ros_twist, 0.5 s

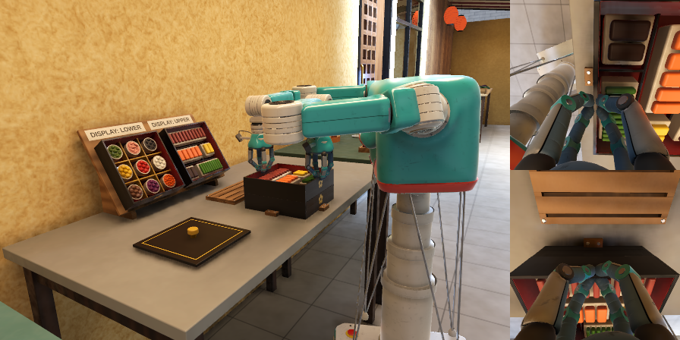R 484 7 884, -2 -1 -100, -91 -42 2, 4, tips 0 -8 122, 9 0 122, 0 9 122, -9 0 122. L 288 81 885, -2 0 -100, 91 42 -2, 4, tips 0 9 122, 8 0 122, 0 -8 123, -9 0 122. Base. Camera 222 1207 1188, 23 -94 -24, -97 -22 -4

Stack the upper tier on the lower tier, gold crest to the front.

right_twist: {linear: {x: -0.001, y: -0.001, z: 0.019}, angular: {x: 0.00, y: 0.00, z: 0.00}}
right_gripper: {position: 0.012}
right_thumb: {thumb_x: 0.000, thumb_y: -0.047, thumb_z: 0.027}
right_index: {index_x: 0.067, index_y: -0.002, index_z: 0.049}
right_middle: {middle_x: 0.000, middle_y: 0.070, middle_z: 0.047}
right_ring: {ring_x: -0.066, ring_y: -0.002, ring_z: 0.044}
left_twist: {linear: {x: 0.000, y: -0.001, z: 0.021}, angular: {x: 0.00, y: 0.00, z: 0.00}}
left_gripper: {position: 0.012}
left_thumb: {thumb_x: 0.002, thumb_y: 0.050, thumb_z: 0.028}
left_index: {index_x: 0.064, index_y: -0.002, index_z: 0.044}
left_middle: {middle_x: 0.008, middle_y: -0.067, middle_z: 0.046}
left_ring: {ring_x: -0.070, ring_y: -0.002, ring_z: 0.050}
cmd_vel: {linear: {x: 0.000, y: 0.000}, angular: {z: 0.000}}
